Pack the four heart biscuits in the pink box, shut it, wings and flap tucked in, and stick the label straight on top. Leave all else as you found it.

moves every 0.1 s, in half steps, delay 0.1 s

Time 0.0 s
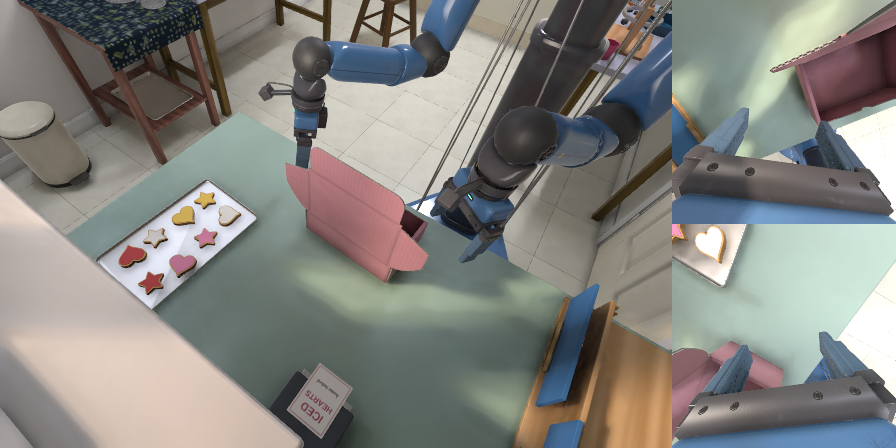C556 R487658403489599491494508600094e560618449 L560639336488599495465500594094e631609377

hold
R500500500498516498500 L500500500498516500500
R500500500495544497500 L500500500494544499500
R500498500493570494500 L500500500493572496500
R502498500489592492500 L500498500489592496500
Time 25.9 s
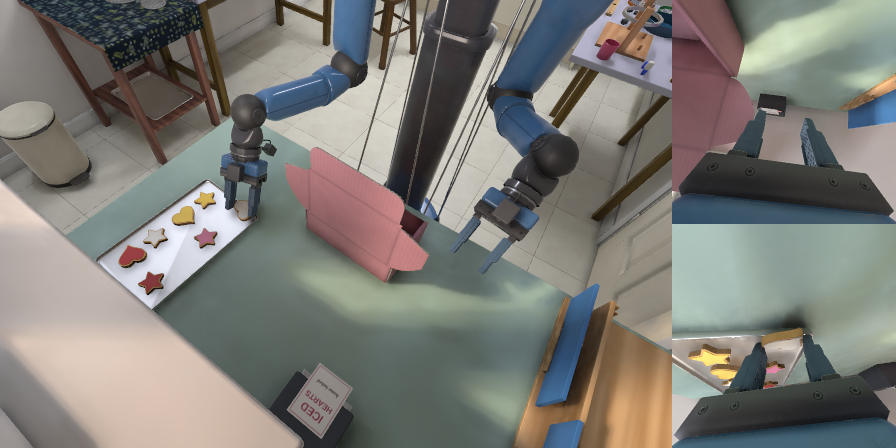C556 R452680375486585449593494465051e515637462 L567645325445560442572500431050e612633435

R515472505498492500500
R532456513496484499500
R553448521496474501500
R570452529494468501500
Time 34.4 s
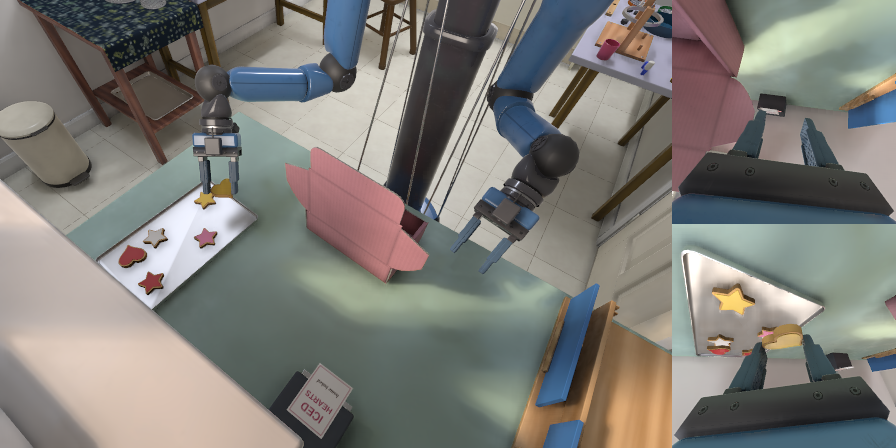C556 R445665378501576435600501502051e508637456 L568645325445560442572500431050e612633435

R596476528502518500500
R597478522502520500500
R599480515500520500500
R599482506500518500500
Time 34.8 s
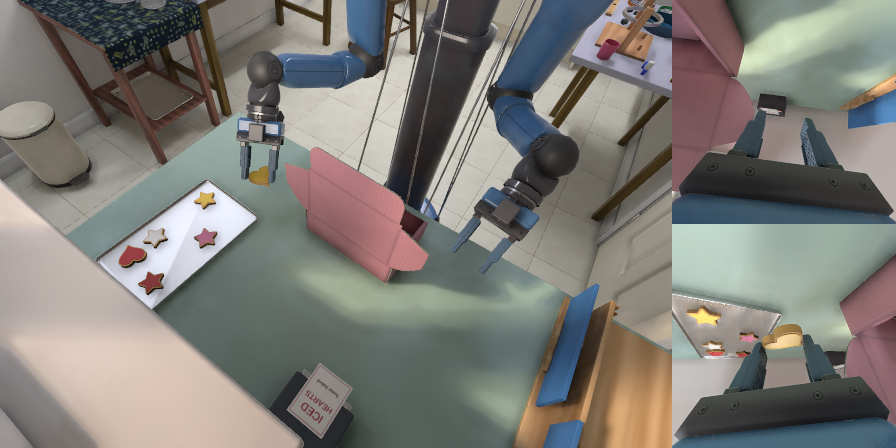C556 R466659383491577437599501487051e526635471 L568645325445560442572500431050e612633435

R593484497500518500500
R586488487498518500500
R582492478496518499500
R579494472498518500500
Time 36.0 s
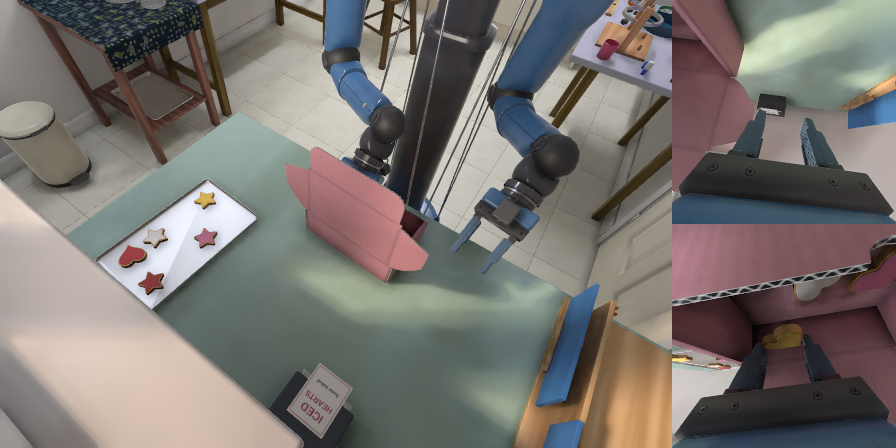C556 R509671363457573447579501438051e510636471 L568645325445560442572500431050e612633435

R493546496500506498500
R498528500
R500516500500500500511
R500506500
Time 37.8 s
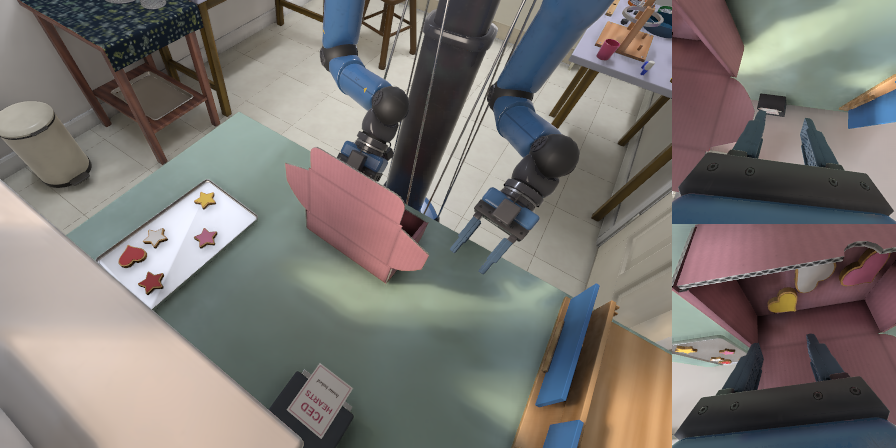C556 R510660369461574444582500443062e508636474 L568645325445560442572500431050e612633435

R420478561500488500500
R411492555500490500500
R411498543500492502500
R416500529500492502500
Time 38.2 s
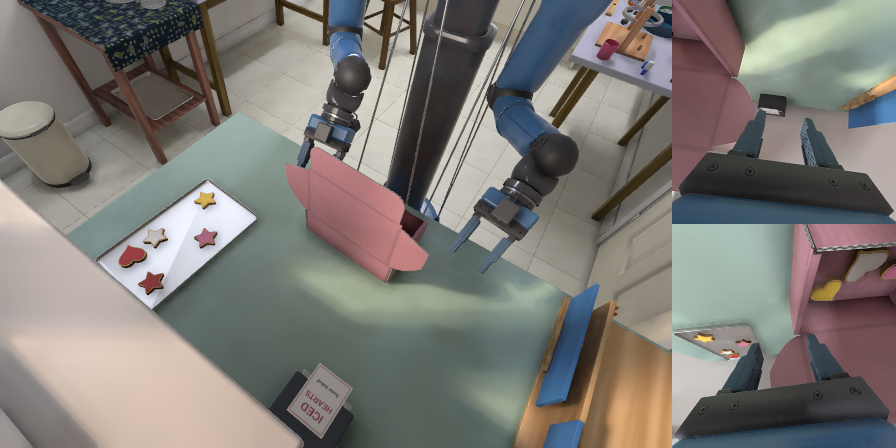C556 R490655383467574441588500452062e516630495 L567644326445560442572500431050e612633435

R414506519500492500500
R408508509500492500500
R402508498500492502500
R396510488500492502500
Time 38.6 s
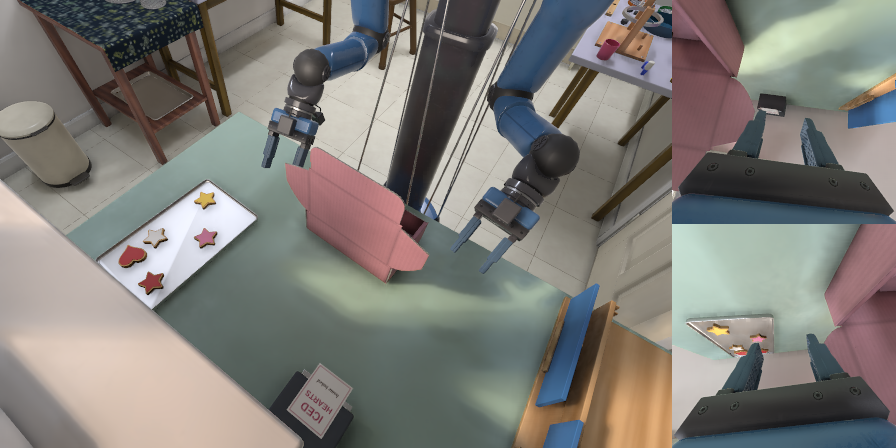C556 R473657386471574439590500457062e529630490 L568645325445560442572500431050e612633435

R394512478500494500503
R399510467500494500500
R403510457502492500500
R406512452502492500500
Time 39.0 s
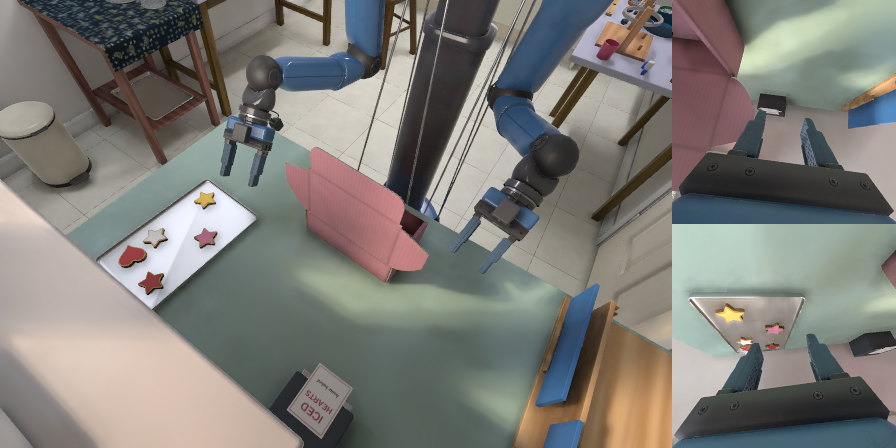C556 R450659380475573437593500462062e525636471 L567645325445560442572500431050e612633435

R409512446500494500500
R412510443500494502500
R412510443500494502500
R414512441500494500500
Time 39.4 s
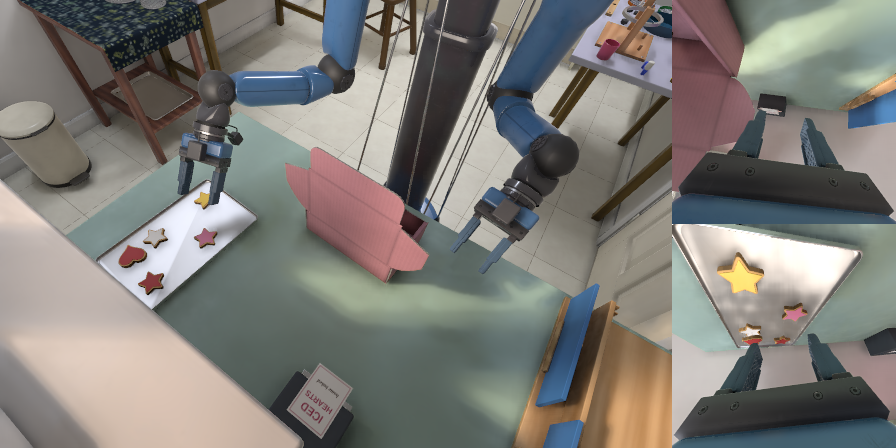C556 R429662367478573436595501468065e507637455 L567645325445560442572500431050e612633435

R415512437500494500500
R415512435500494500500
R419514436500494500500
R425516439500494500500
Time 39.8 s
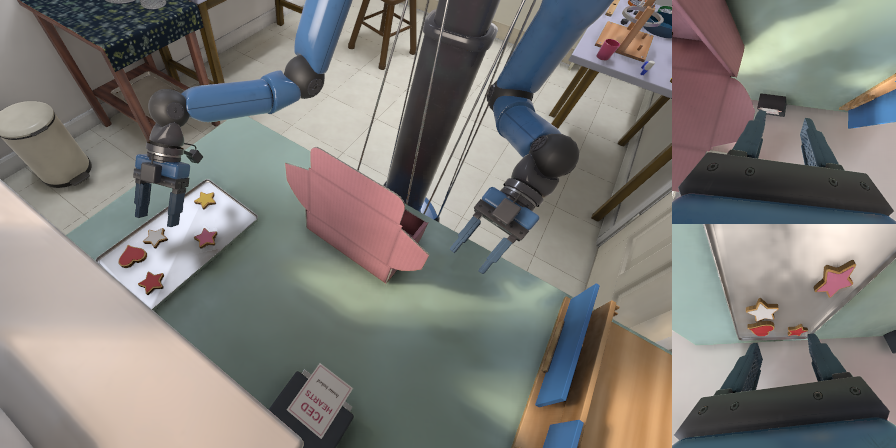C556 R410665354482573435596500473065e487631441 L567645325445560442572500431050e612633435

R436518446500494500500
R453518460500496502500
R471516472500498502500
R487512485500498500500
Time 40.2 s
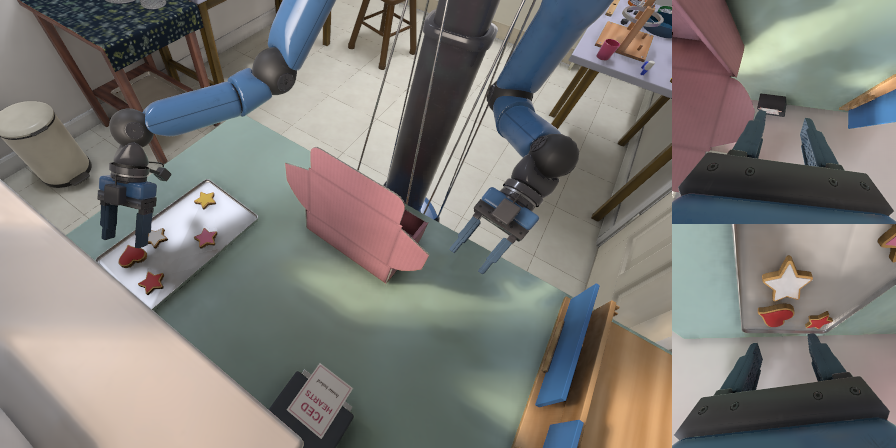C556 R397669343484573434597500477065e472621430 L567645325445560442572500431050e612633435

R497506493
R500504498
hold
hold
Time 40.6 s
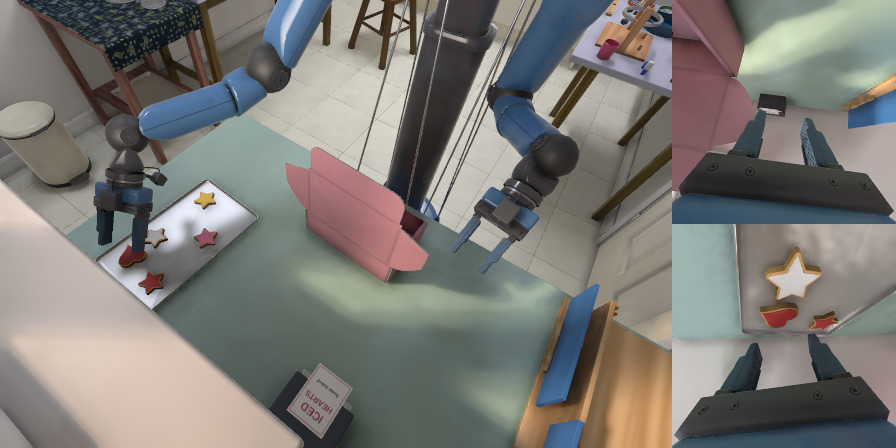C556 R396670342485573434597500478065e469619428 L568645325445560442572500431050e612633435

R500514498
R501530496
R503538496500502500500
R503540496500502500497
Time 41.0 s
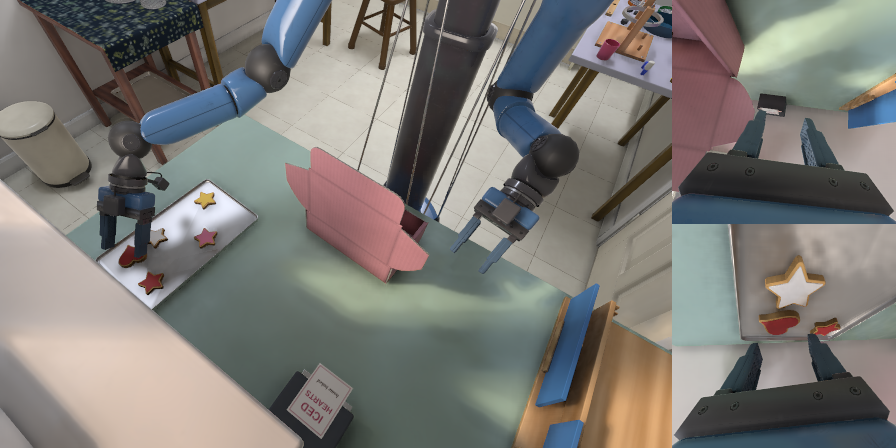C556 R396675341485573434597500477065e469618427 L567645325445560442572500431050e612633435

R502532498
R500518500500500502496
R500508502
hold
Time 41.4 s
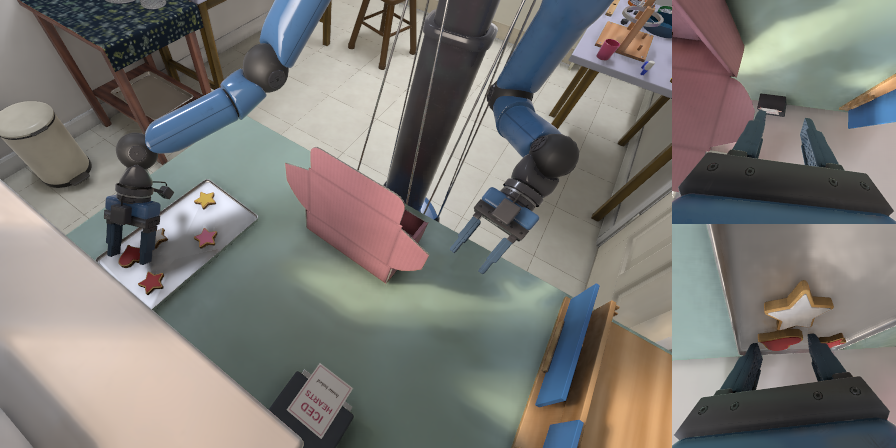C556 R396681341484573434597500477062e468617426 L567645325445560442572500431050e612633435

R500500500500500498497
hold
R500498500500500500497
hold
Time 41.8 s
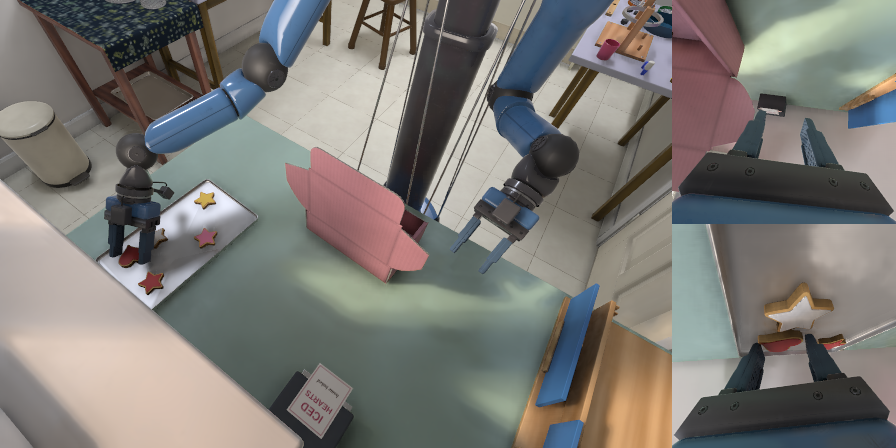C556 R396681341484573434597500477055e468617426 L567645325445560442572500431050e612633435

R500500500500500500497
hold
R500498500500500500497
hold
hold
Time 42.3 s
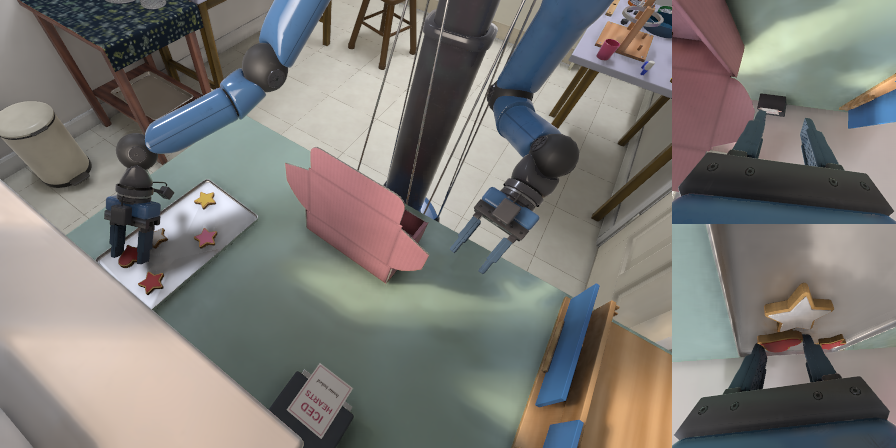C556 R396681341484573434597500477051e468617426 L567645325445560442572500431050e612633435

R504490503
R509480506500502500500
R526468520500504500500
R546458536500506500500
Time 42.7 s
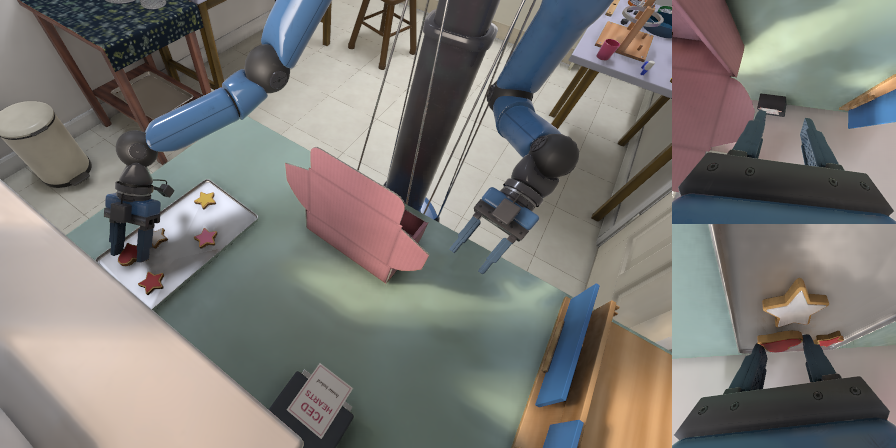C556 R397679341484573434597500476051e469619427 L567645325445560442572500431050e612633435

R563460552500508500500
R575466561500508500500
R581472562500508500500
R583476562500508500500
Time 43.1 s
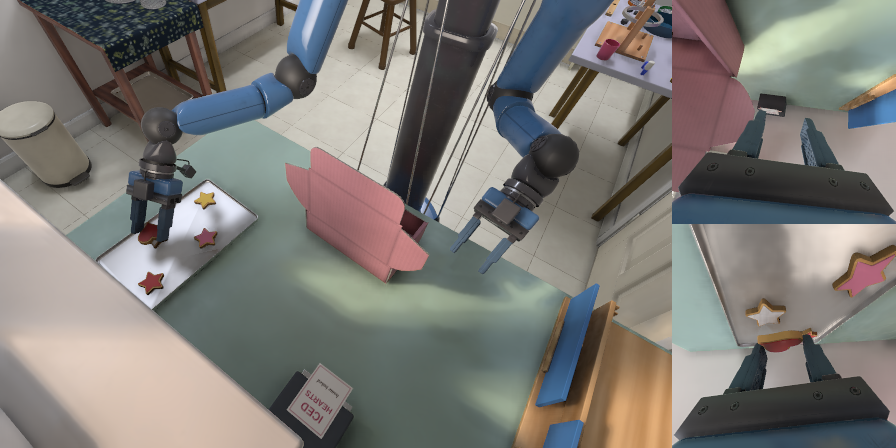C556 R410670352480573435596500471051e485630438 L567645325445560442572500431050e612633435

R585480563500508500500
R585480561500508500500
R587480561500508500500
R588480559500508500500
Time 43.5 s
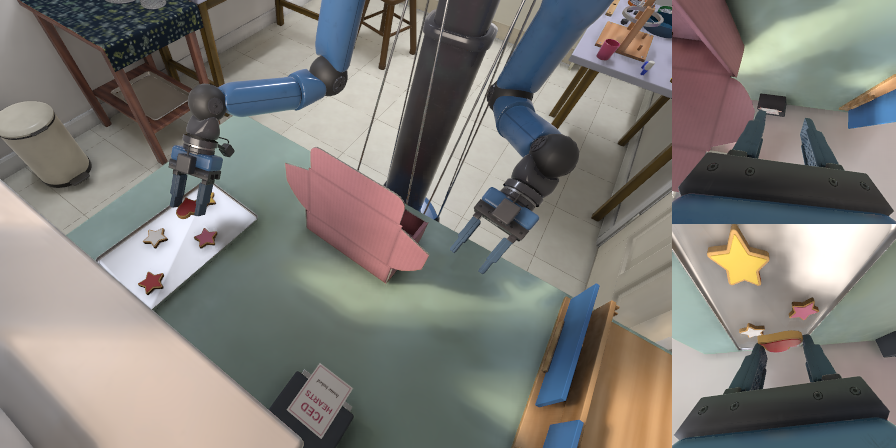C556 R431664367475573437593500464051e509637456 L567645325445560442572500431050e612633435

R591482556500508500500
R591482554500508500500
R592482548500508500500
R594482540500508500500
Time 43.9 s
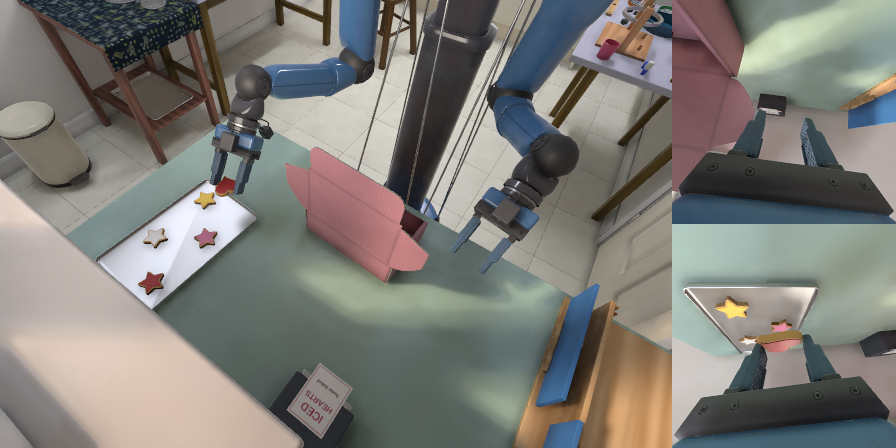C556 R449661378471573439591501458051e522636468 L567645325445560442572500431050e612633435

R599484533500508498500
R601484523500508498500
R596488508500508500500
R591490496500508500500
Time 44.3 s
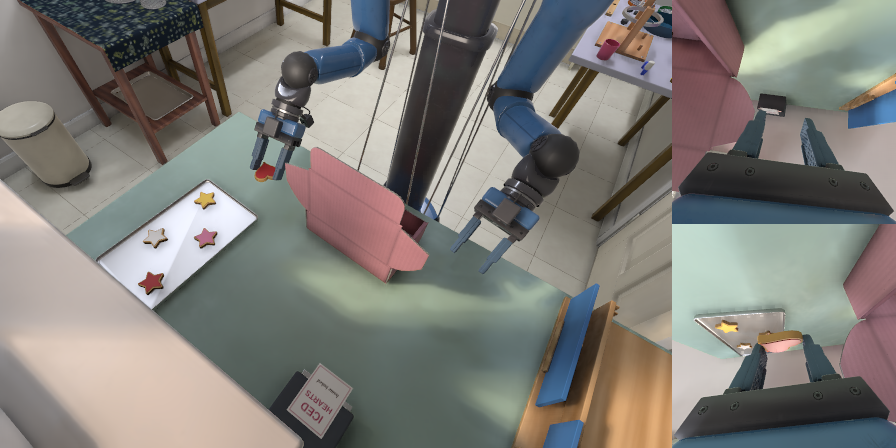C556 R470657386468574441588501452051e530631487 L568645325445560442572500431050e612633435

R587492484500508500500
R586496471500508500500
R586502461500510498500
R588508451500510498500
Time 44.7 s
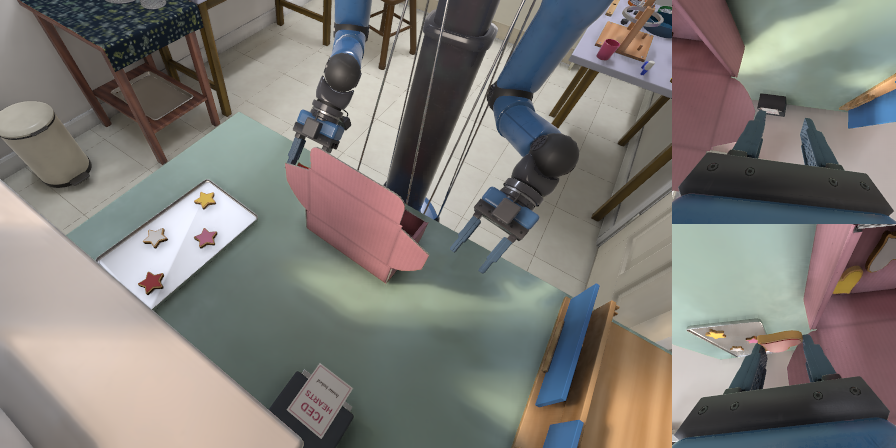C556 R490655383463573443585501447051e514630494 L567644326445560442572500431050e612633435

R586516440498510500500
R581526433498510500500
R574534432500510498500
R564542430500510498500
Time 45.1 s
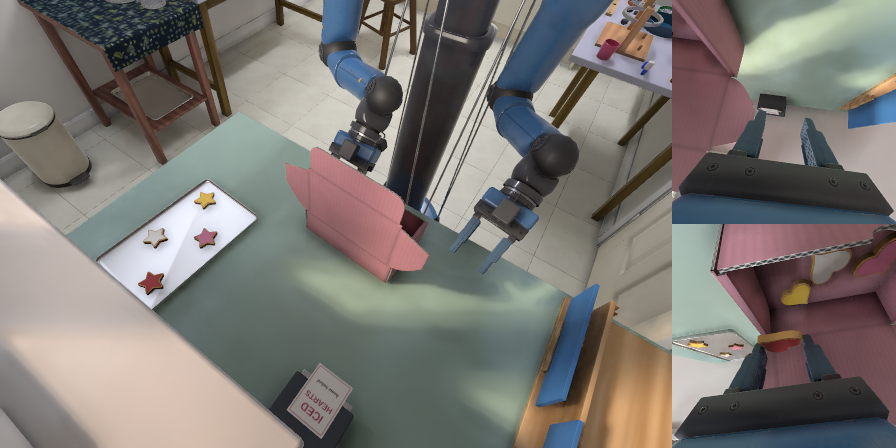C556 R511660368458573446579501439051e509636470 L567645325445560442572500431050e612633435

R555552432500508498500
R546560438498508500500
R535562452498506500500
R520556472
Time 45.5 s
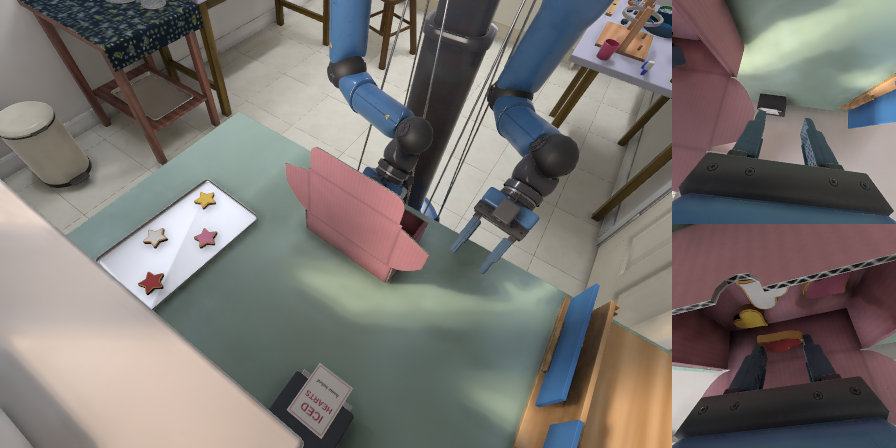C556 R521670355454573449575500434051e514637457 L568645325445560442572500431050e612633435

R509542488500500498500
R503528495
R500514498500500498511
R500506500
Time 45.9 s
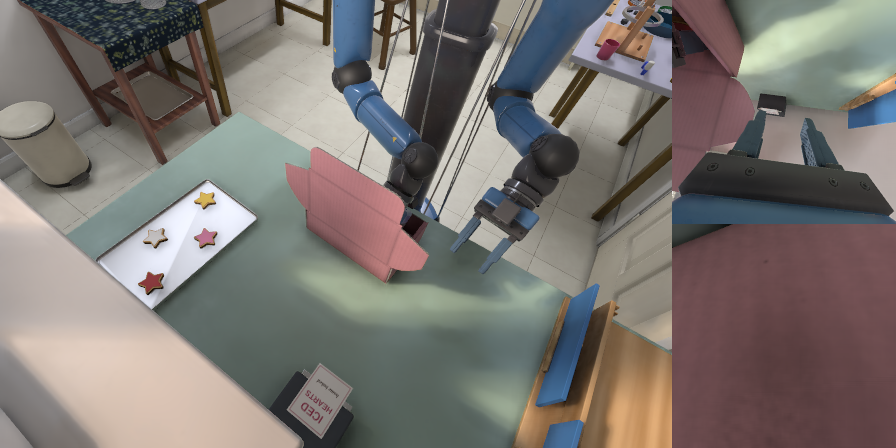C556 R524680351454573450574500433051e517637453 L568645325445560442572500431050e612633435

R500502500500500500500
hold
hold
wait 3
R500490502 L493496492500508500500
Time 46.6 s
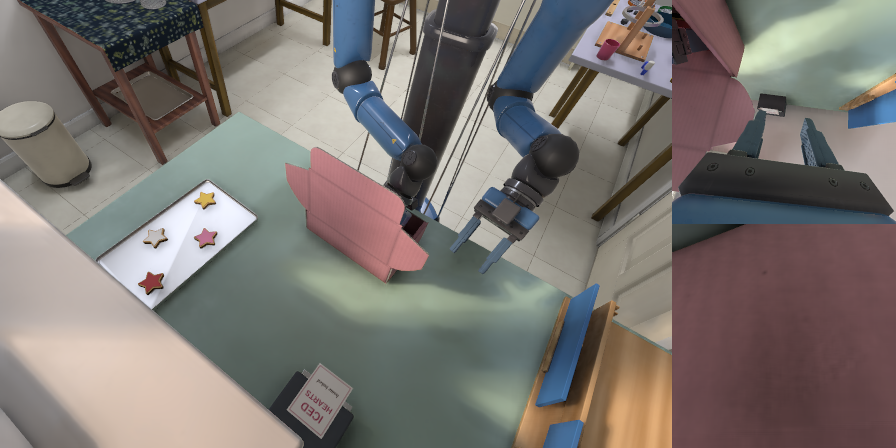C556 R524681351454573450574500432062e517637452 L567645325445560442572500431050e612633435

R499476504500498500500 L487490483500518500500
R491456512498490498500 L479484473500526498500
R483442523499482494500 L472482468500532498500
R474442535498474491500 L470480467500536498500
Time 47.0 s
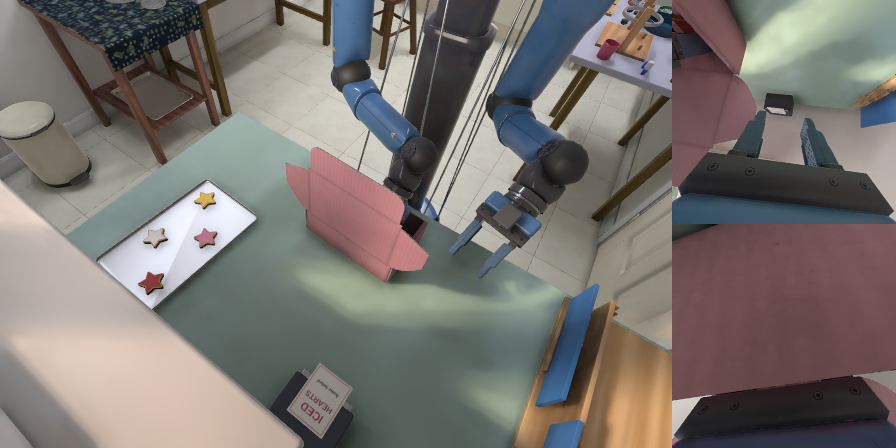C556 R523675352456573448576499435062e515637455 L565643322438560449564500423050e610635426

R470450545498468491500 L470478467500538498500
R467456548496464491500 L470480469500538498500
R465460550496464491500 L471482473500536498482
R465460552496466491500 L468482477500536498500
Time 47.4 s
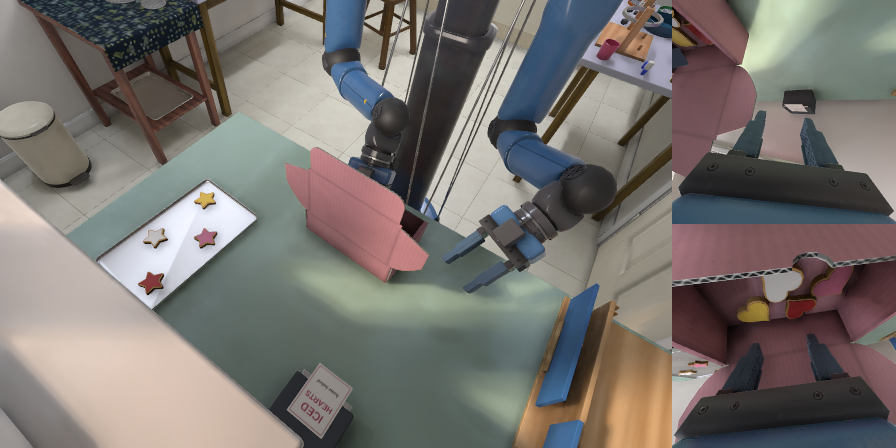C556 R517664361475575438589492455062e509636472 L558638315428561469539499408050e608637405

R463460551494466489500 L465482480500536498500
R461458549494466489500 L464484484500536498500
R462452547494466491500 L463486490500536498500
R463446541492466490500 L460488494500536498500
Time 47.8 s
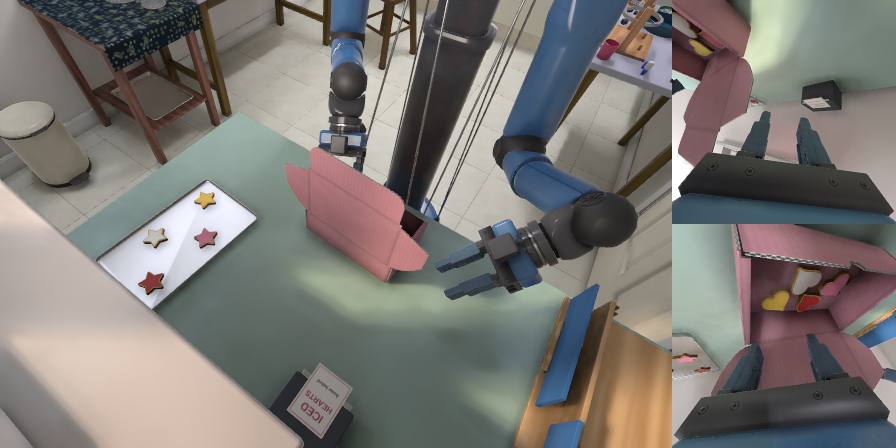C556 R509655373499573432596483480062e516632490 L550635310423563490512499401032e605634387

R465440531492466490500 L460488496500536498500
R464428515491464494500 L462490498500534498500
R465416499491464496500 L465492499500530498500
R471410482492468498500 L476494499500522498500
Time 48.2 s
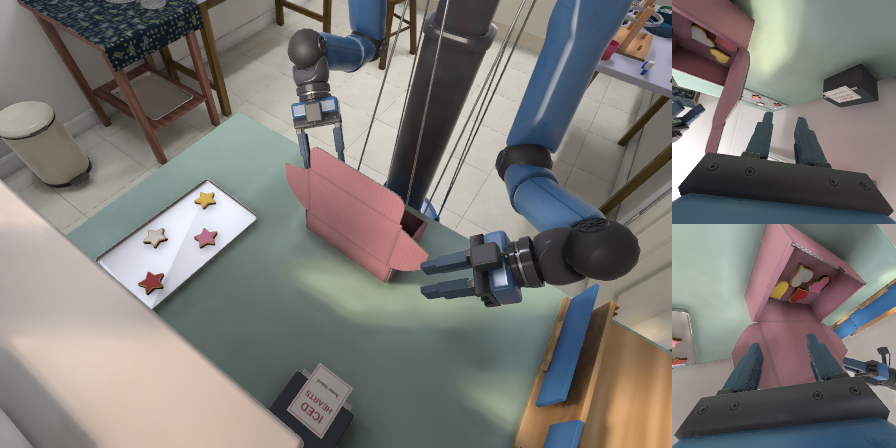C556 R501641380522568430597476507062e528633482 L542632310424564511485500401032e601629373

R479408463493474503500 L486496499500514498500
R491412445495478505500 L494498501500506500500
R502420433494482509500
R509432420494486511500
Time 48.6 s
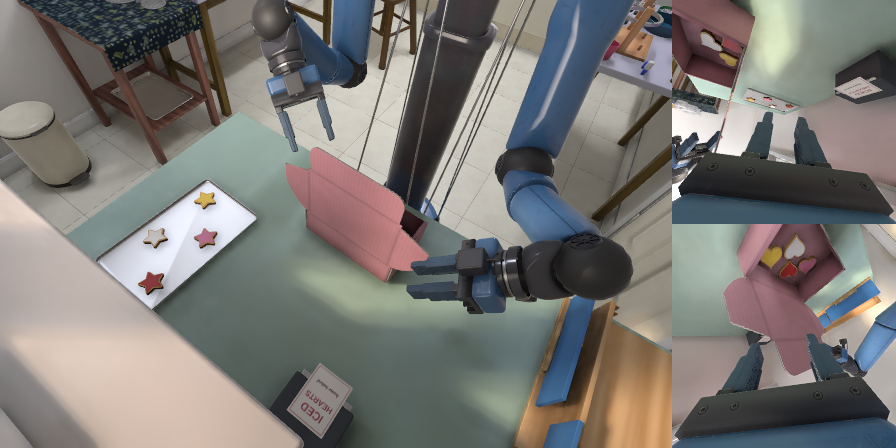C556 R496621372535564432594479528062e512637458 L538631309426564521473500404032e598627368

R515444411493488513500
R517456408495490515500
R519468408495492515500
R519480420495492513500 L500498500
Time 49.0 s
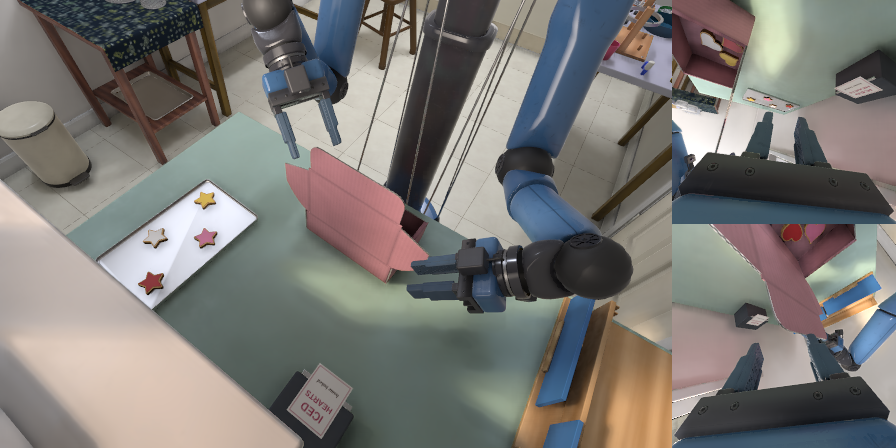C556 R499608353535565433592490538062e501633436 L538631309426564521473500404032e598627368

R515490438498494512500
R509494455498498510500
R506496471
R503498486498500502500
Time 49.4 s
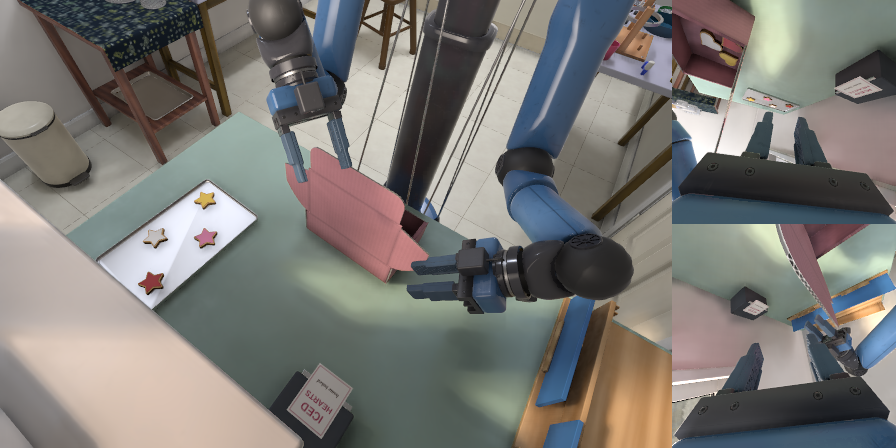C556 R502605338532567433591499542062e500628423 L538631309426564521473500404032e598627368

hold
hold
hold
L500500500 B499501500
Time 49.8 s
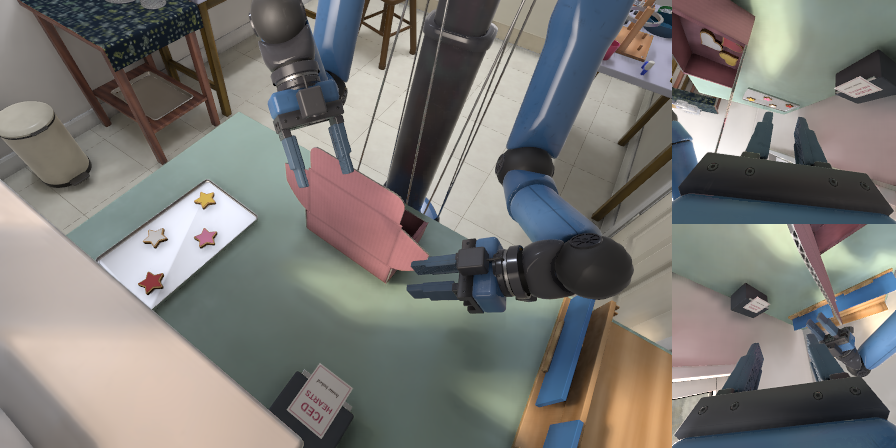C556 R502605337532567433591500543062e500628423 L538631309426564521473500404032e598627368

B494505498
B484512494
B474519490
R511494506500500502500 B468524488
